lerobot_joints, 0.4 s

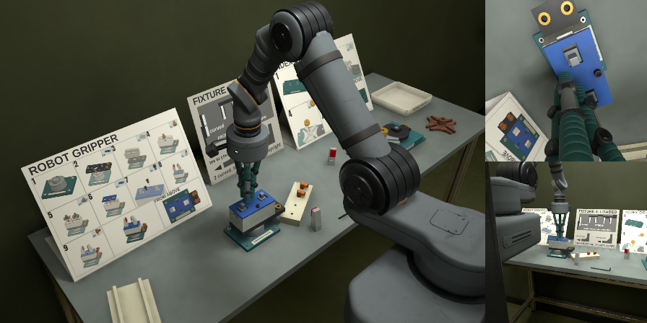R joints -9 12 40 109 -9 36 60, 577 9 119, 0 0 -100, -95 -31 0, 9. Torso joints 871. Base. Camera -95 592 884, 61 -52 -59, -65 -76 -1
{"j1.pos": -9.2, "j2.pos": 11.7, "j3.pos": 39.8, "j4.pos": 109.0, "j5.pos": -9.3, "j6.pos": 35.9, "j7.pos": 60.4, "grip.pos": 7, "t1.pos": 870.6, "forward.pos": 0.0, "left.pos": 0.0, "turn_left.pos": 0.0}

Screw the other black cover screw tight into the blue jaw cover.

{"j1.pos": -17.2, "j2.pos": 22.8, "j3.pos": 40.5, "j4.pos": 107.4, "j5.pos": -10.0, "j6.pos": 36.7, "j7.pos": 110.5, "grip.pos": 0, "t1.pos": 870.6, "forward.pos": 0.0, "left.pos": 0.0, "turn_left.pos": 0.0}
